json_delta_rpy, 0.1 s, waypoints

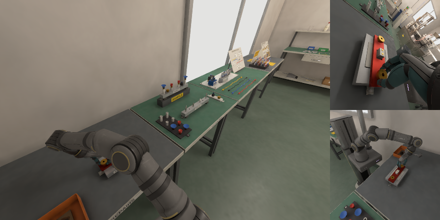R 479 159 65, 0 0 -100, -35 -94 0, 21, tips 9 21 104, 20 54 106, 4 55 105. Base. Camera 14 112 625, 69 -44 -58, -54 -84 0

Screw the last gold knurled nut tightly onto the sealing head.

{"arm": {"position": {"x": -0.3, "y": -0.1, "z": 0.6}, "rotation": {"roll": -0.1, "pitch": 0.0, "yaw": 2.2}, "grip": 0.27, "thumb": {"thumb_x": -0.1, "thumb_y": -1.2, "thumb_z": 0.0}, "index": {"index_x": -0.1, "index_y": 1.1, "index_z": 0.0}, "middle": {"middle_x": 0.0, "middle_y": 1.3, "middle_z": 0.0}}, "base": {"forward": 0.3, "left": -0.6, "turn_left": 0.0}}
